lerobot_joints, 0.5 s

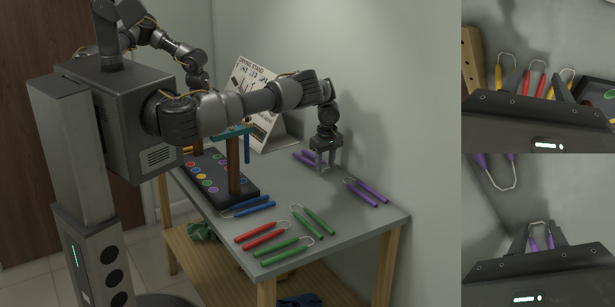R joints 92 18 -124 54 -63 21 57, 657 -290 32, 0 0 -100, -96 29 0, 43. L joints 103 26 -127 99 -58 7 -37, 534 239 60, 0 0 -100, -30 -96 0, 58. Torso joints 720. Base. Camera -570 -1146 904, 59 65 -48, 72 -69 -4
{"right_j1.pos": 92.0, "right_j2.pos": 17.9, "right_j3.pos": -124.0, "right_j4.pos": 53.5, "right_j5.pos": -63.1, "right_j6.pos": 20.9, "right_j7.pos": 56.9, "right_grip.pos": 39, "left_j1.pos": 102.8, "left_j2.pos": 26.4, "left_j3.pos": -126.9, "left_j4.pos": 98.7, "left_j5.pos": -57.6, "left_j6.pos": 6.7, "left_j7.pos": -36.6, "left_grip.pos": 53, "t1.pos": 719.9, "forward.pos": 0.0, "left.pos": 0.0, "turn_left.pos": 0.0}

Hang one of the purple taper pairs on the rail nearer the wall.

{"right_j1.pos": 99.0, "right_j2.pos": 14.0, "right_j3.pos": -122.0, "right_j4.pos": 53.0, "right_j5.pos": -70.6, "right_j6.pos": 24.9, "right_j7.pos": 57.7, "right_grip.pos": 37, "left_j1.pos": 102.8, "left_j2.pos": 26.4, "left_j3.pos": -126.9, "left_j4.pos": 98.7, "left_j5.pos": -57.6, "left_j6.pos": 6.7, "left_j7.pos": -36.6, "left_grip.pos": 53, "t1.pos": 720.0, "forward.pos": 0.0, "left.pos": 0.0, "turn_left.pos": 0.0}
